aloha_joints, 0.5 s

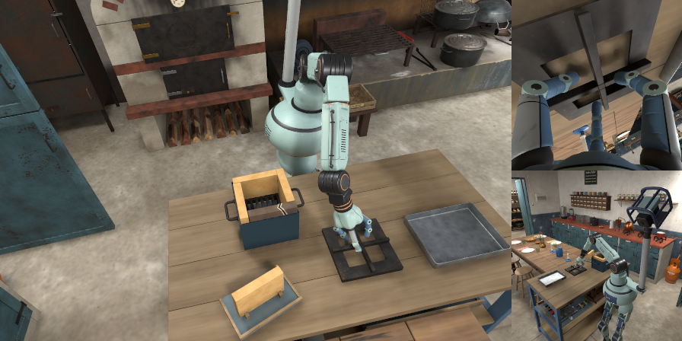R joints 101 59 78 45 38 -91, -62 -665 48, 30 -29 -91, 65 -64 42, 60, tips 0 -38 147, 32 19 147, -32 19 147. Torso joints 307. Base. Camera -434 -1235 1006, 7 72 -69, 98 -18 -8
[1.764, 1.031, 1.370, 0.785, 0.657, -1.585, 0.42, 0.000, -0.038, 0.147, 0.032, 0.019, 0.147, -0.032, 0.019, 0.147, 0.307, 0.000, 0.000, 0.000]

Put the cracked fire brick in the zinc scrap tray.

[1.815, 0.928, 1.239, 0.516, 0.837, -1.232, 0.43, 0.000, -0.039, 0.146, 0.034, 0.020, 0.146, -0.034, 0.020, 0.146, 0.307, 0.000, 0.000, 0.000]
